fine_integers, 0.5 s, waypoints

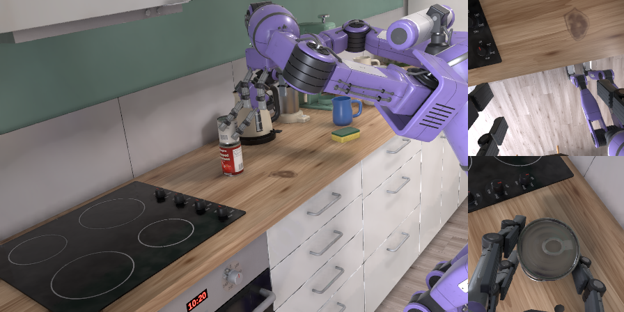R 709 258 169, 44 55 -71, 78 -62 0, 66. L 479 318 289, 0 0 -100, 0 -100 0, 128. Camera -385 1447 665, 63 -69 -35, -76 -64 -11
70916,25763,16865,-23698,-11410,-9810,6649,47868,31765,28894,31403,13,-17,12800

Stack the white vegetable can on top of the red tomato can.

70915,25762,16065,-23662,-11387,-9892,4981,47834,31751,28906,31403,6,-18,12800
